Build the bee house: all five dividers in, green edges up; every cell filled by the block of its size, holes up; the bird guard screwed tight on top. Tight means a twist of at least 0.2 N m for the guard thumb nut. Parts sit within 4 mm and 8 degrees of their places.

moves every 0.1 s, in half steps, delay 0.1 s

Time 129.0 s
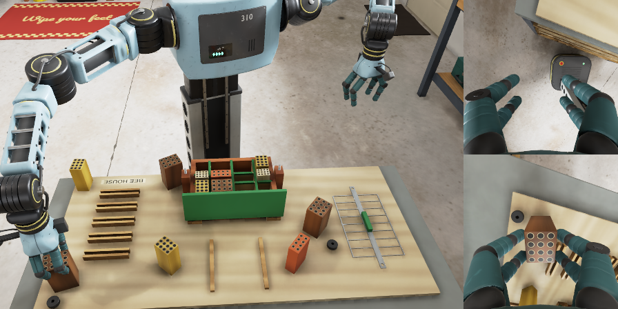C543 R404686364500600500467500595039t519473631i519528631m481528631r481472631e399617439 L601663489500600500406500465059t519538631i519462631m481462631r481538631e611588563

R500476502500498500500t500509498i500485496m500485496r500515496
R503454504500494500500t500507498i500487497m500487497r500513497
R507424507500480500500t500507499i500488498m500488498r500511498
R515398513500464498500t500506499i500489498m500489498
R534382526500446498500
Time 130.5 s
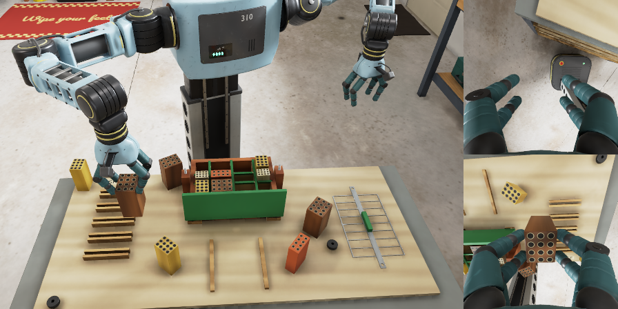C543 R447653393502600502400502492039t519472631i519528631m481528631r481472631e392610446 L601663490500600500406500465059t519538631i519462631m481462631r481538631e611588563

R629498592505396497500e544492456
R629500592505398497500e561494447
R627500593506402499500e572494442
R627500594506404499500
R627500594506408499500
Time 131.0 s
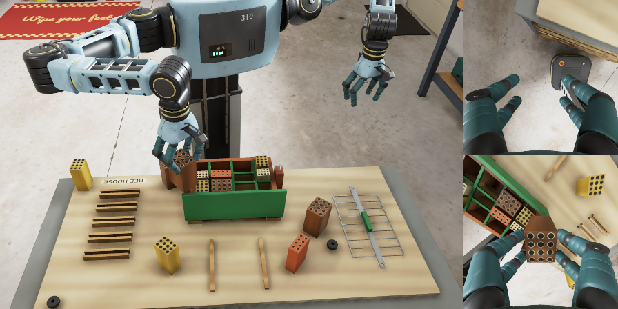C543 R472653410500600505428503431039t519472631i519528631m481528631r481472631e402608437 L601663490500600500406500465059t519538631i519462631m481462631r481538631e612588563

R627500594506414499500
R627502593506420499500
R620508590504428499500
R611516582504438497500e617496472
R580528563502456498500e589506484
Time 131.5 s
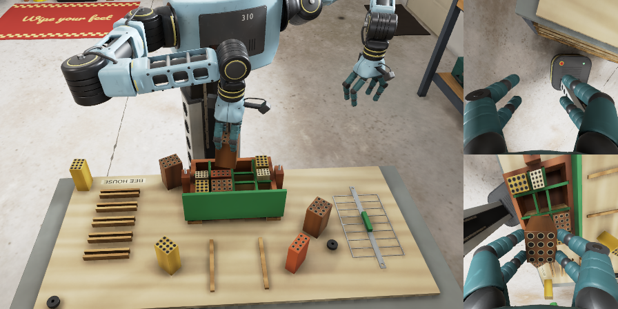C543 R502654431494600507487506401039t519472631i519528631m481528631r481472631e426608425 L601663490500600500406500465059t519538631i519462631m481462631r481538631e612588563

R551536541502472498500e558510492
R523530522
hold
hold
hold
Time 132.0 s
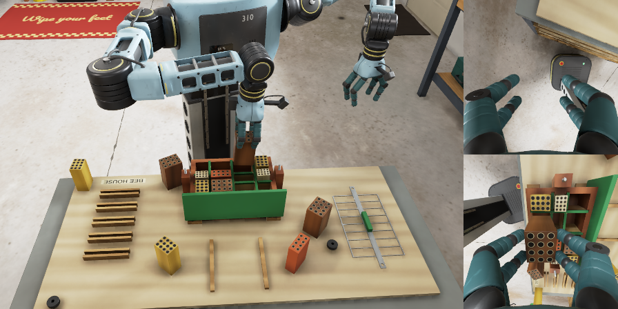C543 R511659438494600507504507400039t519472631i519528631m481528631r481472631e439609422 L601663490500600500406500465059t519538631i519462631m481462631r481538631e611588563

hold
hold
hold
R496500501
R494500499
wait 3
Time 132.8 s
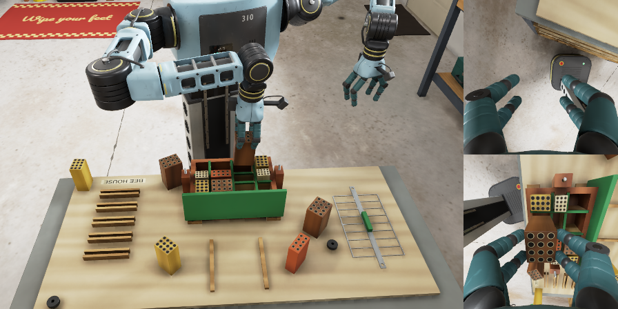C543 R511660438494600507504507400039t519472631i519528631m481528631r481472631e438609422 L601663490500600500406500465059t519538631i519462631m481462631r481538631e611588563

R496508503
R496518503498498500500
R496524503
R496522503
R496518503
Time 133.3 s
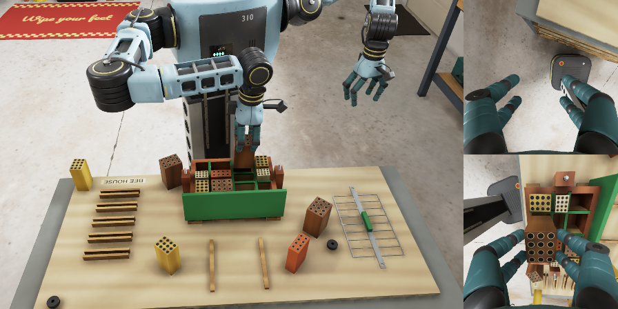C543 R510663438494600506505506400039t519472631i519528631m481528631r481472631e438610422 L601663490500600500406500465059t519538631i519462631m481462631r481538631e611588563

R498514502500500498500
R500508500
R500506498497500496500
R496506501495500495500
R493510506490500492500
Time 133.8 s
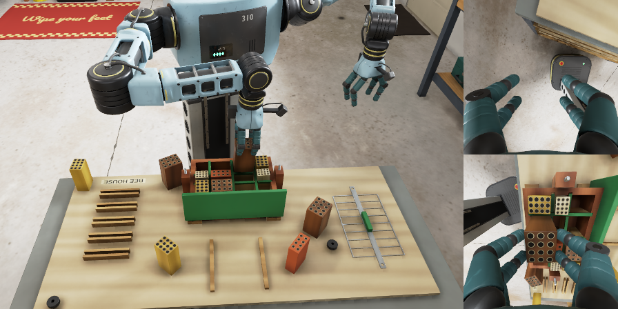C543 R511666438495600505505505400039t519472631i519528631m481528631r481472631e438612422 L601663490500600500406500465059t519538631i519462631m481462631r481538631e611588563

R489514508490500492500
R490520510492500491500
R491540508495500495500
R495560505
R496570503
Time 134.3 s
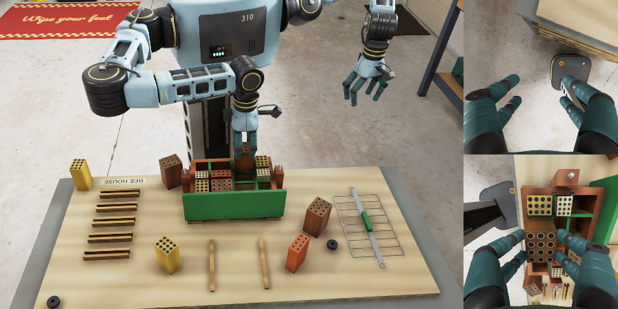C543 R510670439500600500505500400039t519472631i519528631m481528631r481472631e435613423 L601663490500600500406500465059t519538631i519462631m481462631r481538631e611588563

R498564502
R496548503
R496532503
R496516501
hold
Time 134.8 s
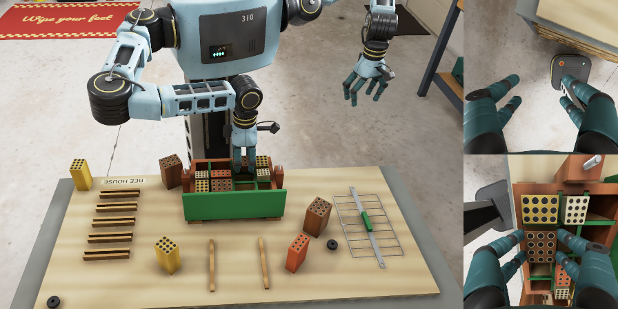C543 R510683439500600499505499400039t519472631i519528631m481528631r481472631e435619423 L601663490500600500406500465059t519538631i519462631m481462631r481538631e611588563

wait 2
R498496500t500504499i500493498m500493498r500507498
R498490500t500501500i500498500m500498500r500502500
R498466502t500499500i500501500m500501500r500499500
R493440497500502500500t500497500i500503500m500503500r500497500
R475424468500510500500t500495500i500505500m500505500r500495500
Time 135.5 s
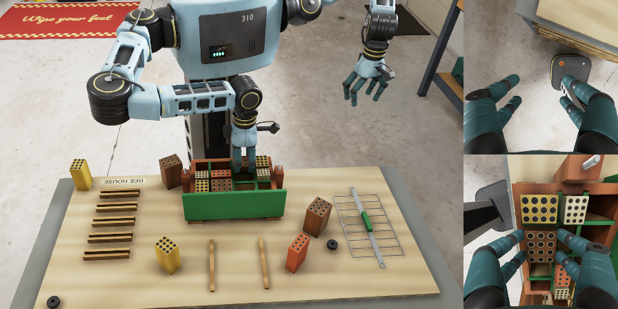C543 R510681439500600499505499400041t519471631i519529631m481529631r481471631e435619423 L601663490500600500406500465059t519538631i519462631m481462631r481538631e611588563

R450426433500520500500t500486500i500513500m500513500r500487500
R426446397500530500500t500489500i500511500m500511500r500489500
R412468377500536500500t500493500
R403488367500542502500i500503500
R403496365500546502500
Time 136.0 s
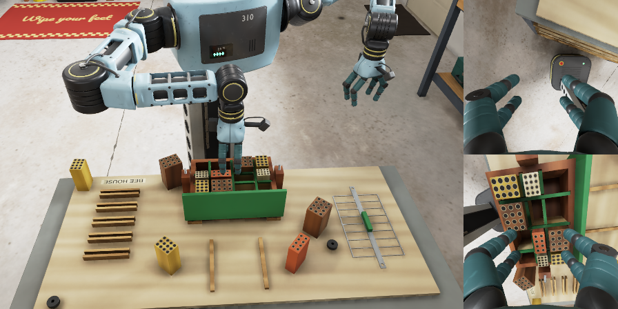C543 R499668424501600499490500401065t519459631i519540631m481540631r481460631e422613426 L601663490500600500406500465059t519538631i519462631m481462631r481538631e611588563

R403500363500548502500e448494523
R403500365500550500500e463492518
R403504365498548500500
R403512367498546500500
R409528374498540502500
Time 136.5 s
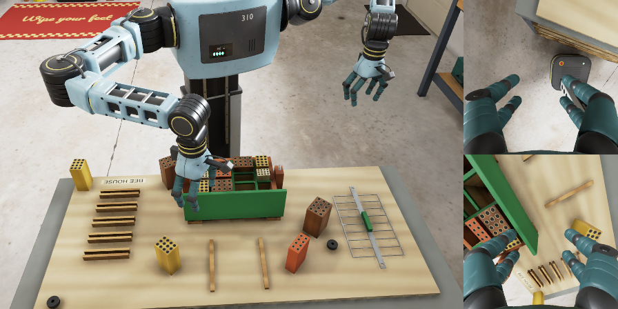C543 R479668395501600501456501410066t519459631i519541631m481541631r481459631e411612431 L601663490500600500406500465059t519538631i519462631m481462631r481538631e611588563

R420546388498534502500
R446562423496522503500
R469566459496512501500
R489550488
hold
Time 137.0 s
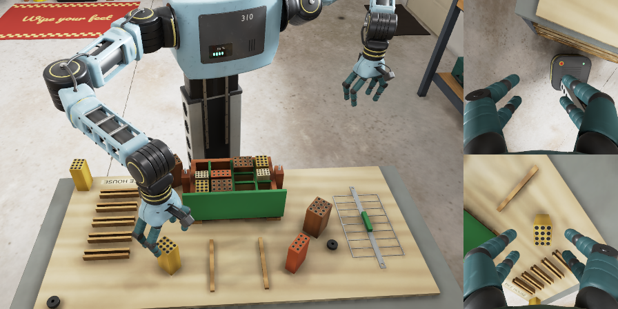C543 R464677373500600501437501422067t519459631i519541631m481541631r481459631e413616430 L601663489500600500406500465059t519538631i519462631m481462631r481538631e611588563

hold
hold
R498500502
R498502502t500506500i500494500m500494500r500506500
R498514502500502500500t500512500i500488500m500488500r500512500
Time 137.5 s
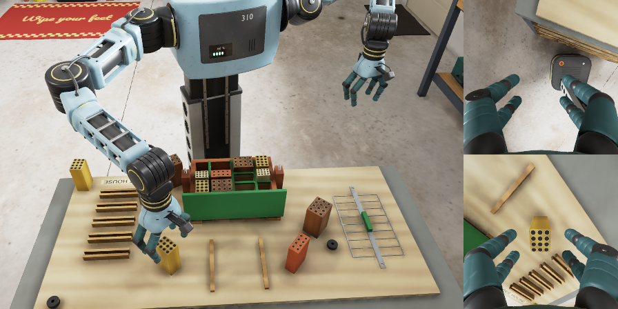C543 R464681373500600500437500423066t519459631i519541631m481541631r481459631e413617430 L601663490500600500406500465059t519538631i519462631m481462631r481538631e611588563

R500528502t500512500i500488500m500488500r500512500
R500530502t500512500i500488500m500488500r500512500
R501524504t500501500i500498500m500498500r500502500
Rt500509498i500486497m500487497r500514497
Rt500505500i500495500m500495500r500505500
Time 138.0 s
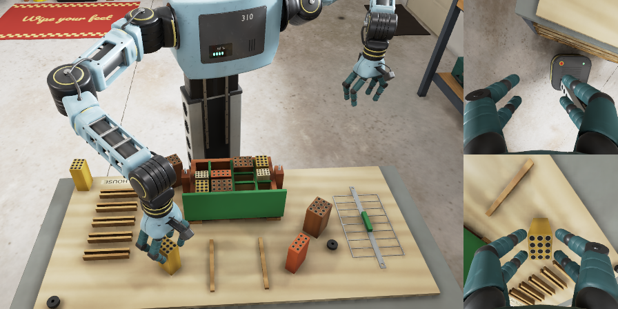C543 R464686373500600501436500423040t519472631i519528631m481528631r481472631e413618430 L601663489500600500406500465059t519538631i519462631m481462631r481538631e611588563

Rt500504500i500495500r500505500
Rt500504499i500491498m500492498r500508498
R498498500t500512496i500478492m500479492r500521492
R498494500t500517493i500472488m500472488r500527488
R498476502t500515495i500476490m500476491r500524490
R500456502t500513496i500478491m500479492r500522492
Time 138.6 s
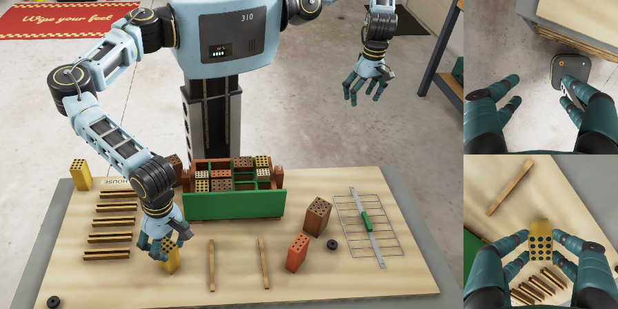C543 R464686373500600501436500423028t519478630i519522630m481522630r481478630e413619430 L601663489500600500406500465059t519538631i519462631m481462631r481538631e611588563

R500426502t500512497i500479492m500479493r500520493
R500400502500502500500m500480493
R503374505500508500500t500511496i500480492
R513362512502518502500i500481493m500481493r500519493
R535368530504528501500t500511497m500482494r500518494e519450492
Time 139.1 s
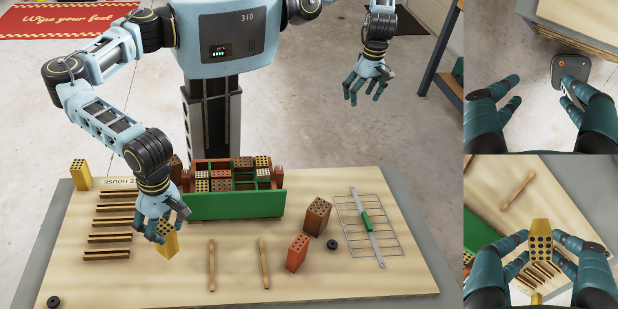C543 R464667374500600500434500425028t519477630i519522630m481522630r481478630e412613430 L601663490500600500406500465059t519538631i519462631m481462631r481538631e611588563

R561388549506536501500
R590426570506540499500t500512497i500480493m500480493r500520493
R609462584508544498500
R619488592508546498500
R621498594507548496500t500511496i500481493m500481493r500519493
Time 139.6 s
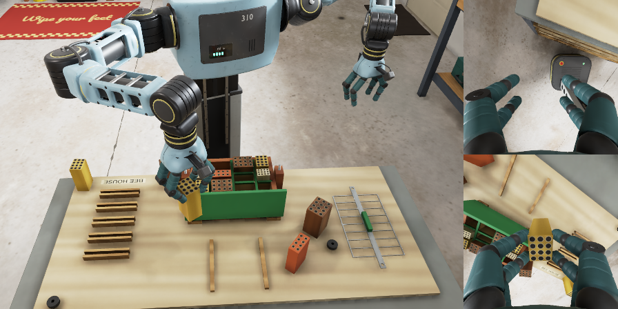C543 R481648386501600503416503446028t519477630i519522630m481522630r481478630e417606428 L601663490500600500406500465059t519538631i519462631m481462631r481538631e611588563

R622500596507548496500
R620500596507548496500t500510497i500482494m500482494r500518494
R620500598505544497500
R619506594505542495500t500512497i500480493m500480493r500520493e577494486
R607524586505536495500e571500490 Le504506499
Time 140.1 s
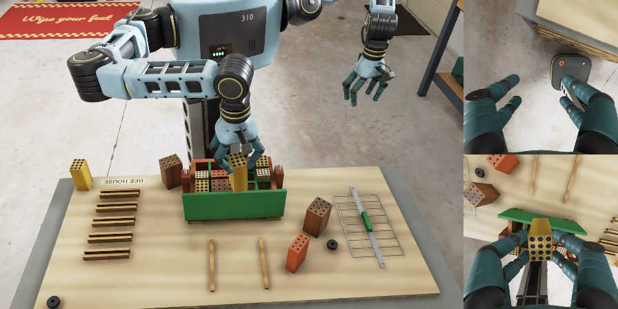C543 R507648405505600506403506478028t519477630i519522630m481522630r481478630e430605424 L601663490500600500406500465059t519538631i519462631m481462631r481538631e611588563

R590544571505532495500
R557560548503522495500
R528560525t500511496i500481493m500481493r500519493
R506544511
Rt500510497i500482494m500482494r500518494
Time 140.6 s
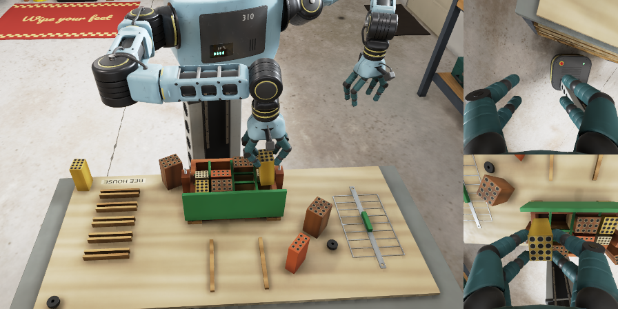C543 R522657417508599507400508495028t519477630i519522630m481522630r481478630e442607422 L601663490500600500406500465059t519538631i519462631m481462631r481538631e612589563

hold
Rt500512497i500480493m500480493r500520493
hold
R496500501
R496510501498502500500
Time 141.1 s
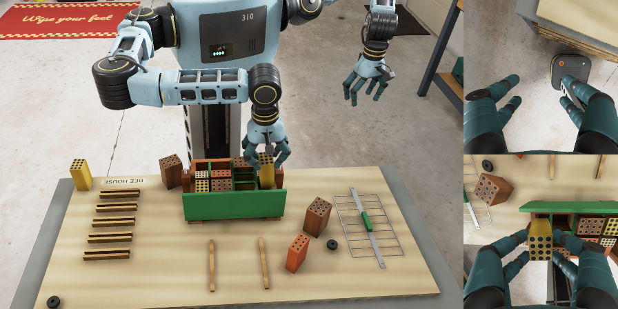C543 R522660417509599507400509496028t519477630i519522630m481522630r481478630e441609422 L601663490500600500406500465059t519538631i519462631m481462631r481538631e612589563

R496520501t500511496i500481493m500481493r500519493
R496524503
R498524502t500510497i500482494m500482494r500518494
R498518502
R498514500t500512497i500480493m500480493r500520493
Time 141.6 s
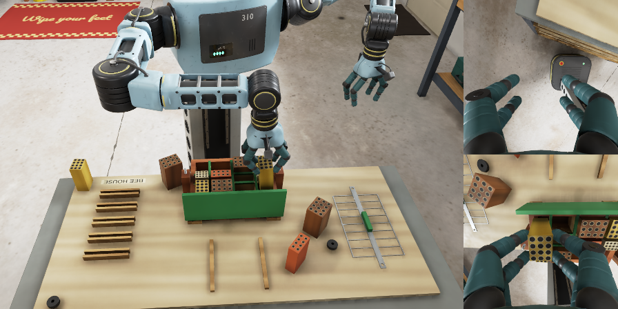C543 R522664417508599507400508497028t519477630i519522630m481522630r481478630e441610422 L601663490500600500406500465059t519538631i519462631m481462631r481538631e612589563

R496508499498500500500
R496506499496500503500
R498506502493500507500
R503508505490500510500t500511497i500481493m500481494
R506512509490500512500m500482494r500518494
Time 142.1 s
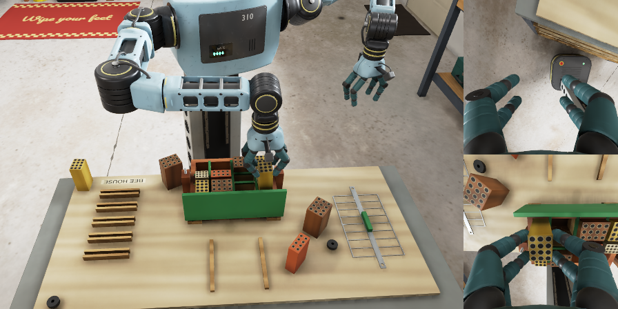C543 R522666417506600504400506496028t519477630i519522630m481522630r481478630e442611422 L601663490500600500406500465059t519538631i519462631m481462631r481538631e612589563

R508520511490500510500
R506542507t500510497i500482494m500483494
R501562504
R498570502
R496566503
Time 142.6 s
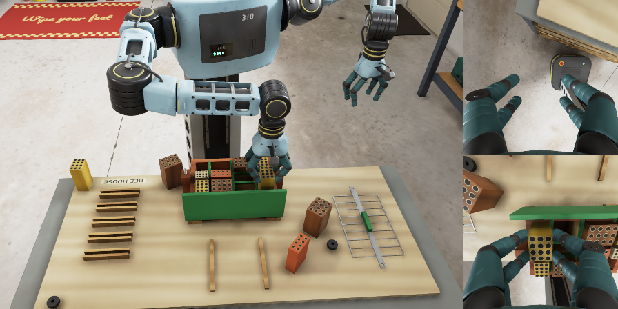C543 R524675418500600499400500496028t519477630i519522630m481522630r481478630e447612422 L601663490500600500406500465059t519538631i519462631m481462631r481538631e612589563

R496548503
R496532503
hold
R498506500
hold
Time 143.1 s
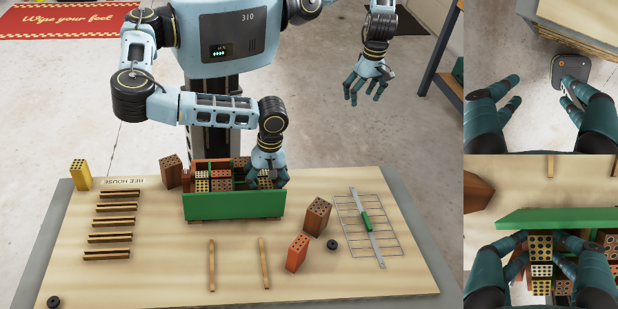C543 R523683418500600499400500496028t519477630i519522630m481522630r481478630e448617423 L601663490500600500406500465059t519538631i519462631m481462631r481538631e612589563

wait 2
R498498502t500505499i500491498m500491498r500509498
R498490502t500501500i500501500m500499500r500499500
R496466503t500498500i500502500m500502500r500498500
R494438501500502500500t500496500i500504500m500504500r500496500
R484404499500506500500t500489500i500511500m500511500r500489500
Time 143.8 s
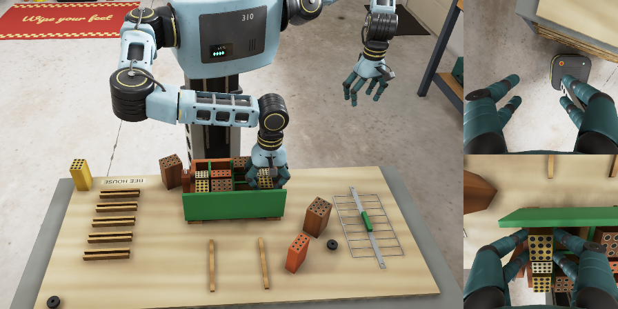C543 R524680418500600499400500496032t519476630i519524631m481524631r481476631e448616422 L601663490500600500406500465059t519538631i519462631m481462631r481538631e612589563

R465386499500510500500t500483500i500517500m500517500r500483500
R423402495502516500500
R387436495502520502500t500492500m500509500r500491500
R374478493502520502500
R387504495502516502500e398500521
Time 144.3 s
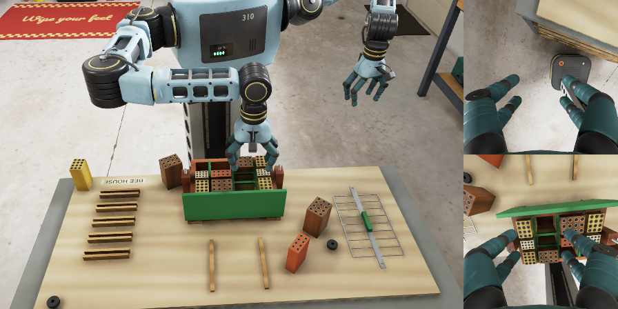C543 R510662417501600499400501506066t519459631i519541631m481540631r481459631e436608423 L601663490500600500406500465059t519538631i519462631m481462631r481538631e612589563

R426512497502510502500e436498517
Re469500508
hold
hold
hold
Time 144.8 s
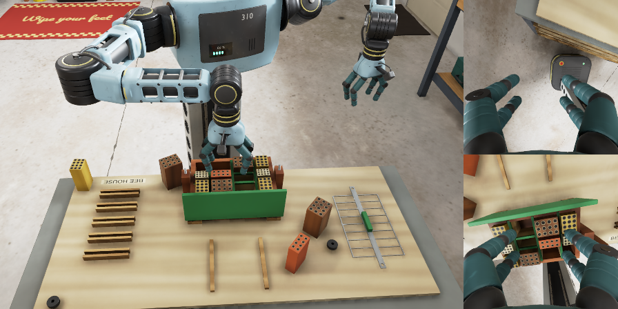C543 R498663417500600500401500512067t519458631i519541631m481541631r481459631e422608426 L601663490500600500406500465059t519538631i519462631m481462631r481538631e612588563

B500500499
B499497491
B498493477
B497488460
B495484446
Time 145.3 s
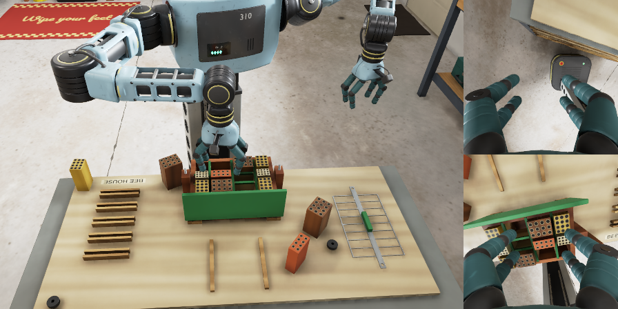C543 R493663417500600500401500516067t519458631i519541631m481541631r481459631e418608428 L598664485500600500405500469059t519538631i519462631m481462631r481538631e611588559

B494481435
B493480430
B494480429
B494481434
B495483443
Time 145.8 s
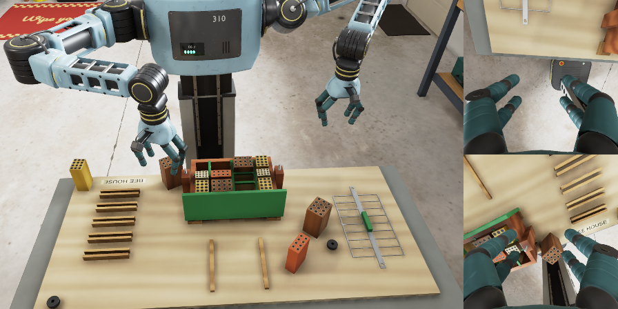C543 R455663420500600500408500539067t519458631i519541631m481541631r481459631e387608448 L573663461500600500400500493059t519538631i519462631m481462631r481538631e605588532

B496487456
B498492471
hold
hold
hold
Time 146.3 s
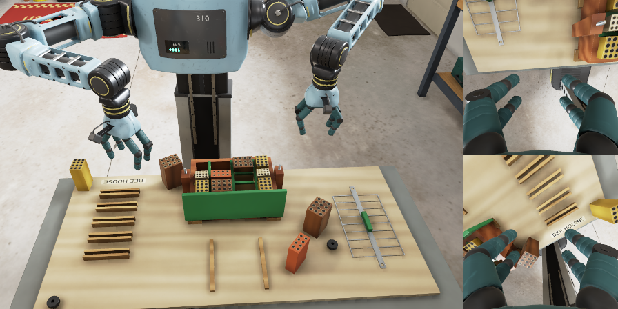C543 R437663425500600500413500550067t519458631i519541631m481541631r481459631e371608463 L560663452500600500400500504059t519538631i519462631m481462631r481538631e599588515

hold
hold
hold
hold
hold
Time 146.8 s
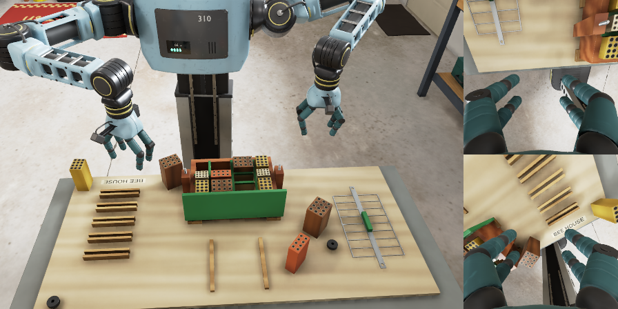C543 R438663425500600500413500549067t519458631i519541631m481541631r481459631e372608462 L561663453500600500400500504059t519538631i519462631m481462631r481538631e599588516

hold
R478496511500496500500
R451496518500490500500
R419496531500480500500
R395498538500472500500
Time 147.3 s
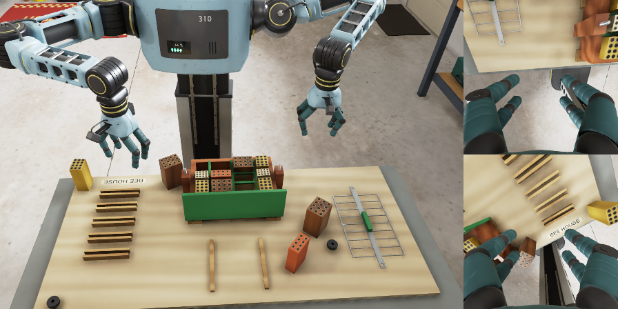C543 R435663426500600500412500548067t519458631i519541631m481541631r481459631e369608465 L561663452500600500400500504059t519538631i519462631m481462631r481538631e599588516

R379500545500464500500
R369504547500458500500
R367516549500456500500
R373532546502456500500
R395558538502462502500
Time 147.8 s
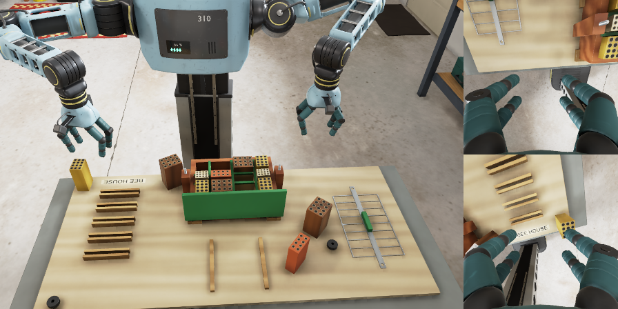C543 R407664436501600499402501520067t519458631i519541631m481541631r481459631e353610487 L561663453500600500400500504059t519538631i519462631m481462631r481538631e599588516

R422578528500470502500
R457582517500480502500
R482570510
R495544505
hold
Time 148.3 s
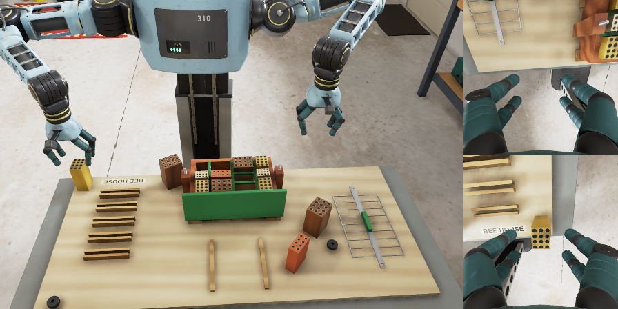C543 R395679440501600500400501502067t519458631i519541631m481541631r481459631e349613501 L560663452500600500400500504059t519538631i519462631m481462631r481538631e599588515

hold
hold
hold
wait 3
R502498500
hold
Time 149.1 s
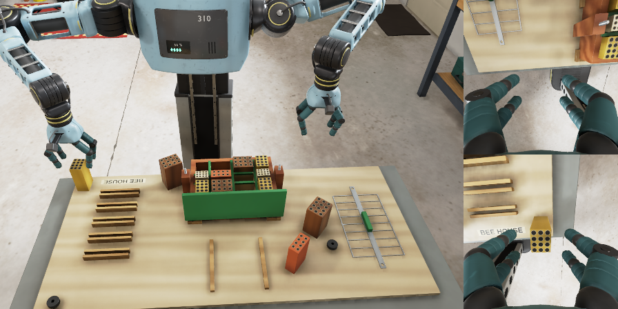C543 R394681440500600500400500502067t519458631i519541631m481541631r481459631e349613501 L560663452500600500400500504059t519538631i519462631m481462631r481538631e599588516

hold
hold
hold
R500514502t500513500i500488500m500488500r500512500
R500526502
R500530502t500512500i500488500m500488500r500512500
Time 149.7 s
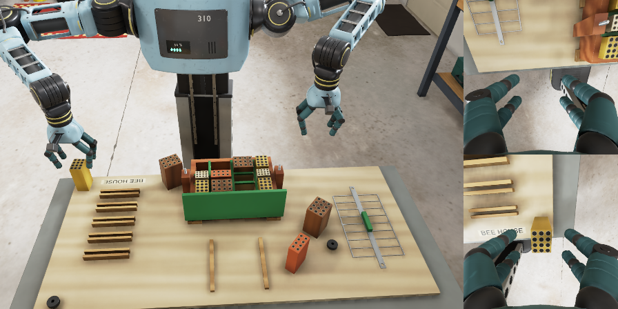C543 R395681440500600500400500502063t519461631i519540631m481539631r481460631e349613500 L560663453500600500400500504059t519538631i519462631m481462631r481538631e599588516

R498522502t500510500i500488500m500488500r500512500
Rt500507499i500489498m500489498r500511498
Rt500503500i500496500m500496500r500504500
Rt500506499i500491498m500491498r500509498
Rt500513497i500481494m500481494r500520494
